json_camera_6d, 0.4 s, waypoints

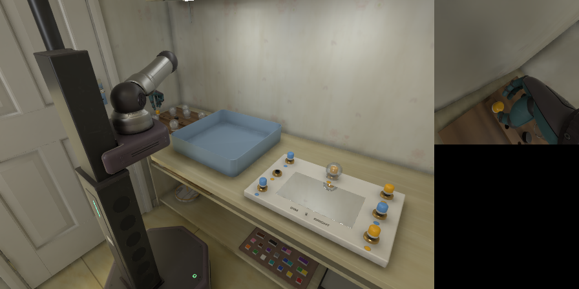R -405 -253 1551, 5 87 49, 25 -49 84, 36, tips 15 21 124, 24 72 125, 6 72 125, -10 40 66, -21 39 60. Base. Camera 606, -5 -87 -49
{"arm": {"position": [-0.405, -0.253, 1.551], "rotation": [-0.966, -0.080, 0.248, 0.254, -0.487, 0.836], "gripper": 0.036, "thumb": [0.015, 0.021, 0.124], "index": [0.024, 0.072, 0.125], "middle": [0.006, 0.072, 0.125], "ring": [-0.010, 0.040, 0.066], "little": [-0.021, 0.039, 0.060]}, "base": [0.000, 0.000, 0.000]}

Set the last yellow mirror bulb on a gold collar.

{"arm": {"position": [-0.403, -0.225, 1.567], "rotation": [-0.965, -0.079, 0.248, 0.254, -0.496, 0.830], "gripper": 0.036, "thumb": [0.014, 0.021, 0.125], "index": [0.024, 0.072, 0.125], "middle": [0.006, 0.072, 0.125], "ring": [-0.010, 0.040, 0.066], "little": [-0.021, 0.039, 0.060]}, "base": [0.000, 0.000, 0.000]}
